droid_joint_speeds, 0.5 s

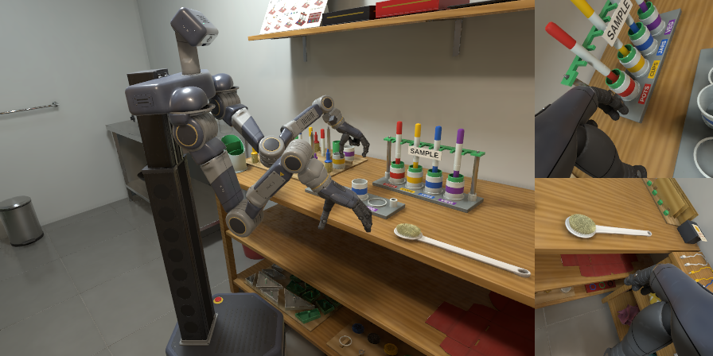R joints 12 26 15 109 10 -101 -22, 481 -321 130, 0 0 -100, 100 0 0, 96, tips 15 -12 123, 21 106 124, 4 106 125, -13 107 122, -28 104 102. L joints -40 61 67 92 -37 -81 -38, 582 214 153, 0 2 -100, -100 -2 0, 71, tips 15 -3 124, 24 -90 126, 6 -90 125, -10 -40 65, -21 -39 59. Torso joints 574. Base. Camera 389 -1161 602, -11 93 -36, 99 8 -9

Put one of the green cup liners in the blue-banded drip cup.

[0.00, 0.00, 0.00, 0.00, 0.00, 0.00, 0.00, 0.00, 0.000, 0.000, 0.000, 0.000, 0.000, 0.000, 0.000, 0.000, 0.000, 0.000, 0.000, 0.000, 0.000, 0.000, 0.000, 0.54, 0.18, -0.05, -0.08, -0.06, -0.11, -0.15, 0.25, 0.000, 0.000, 0.000, 0.000, 0.000, 0.000, 0.000, 0.000, 0.000, 0.000, 0.000, 0.002, 0.000, 0.000, 0.000, 0.001, 0.000, 0.000, 0.000]
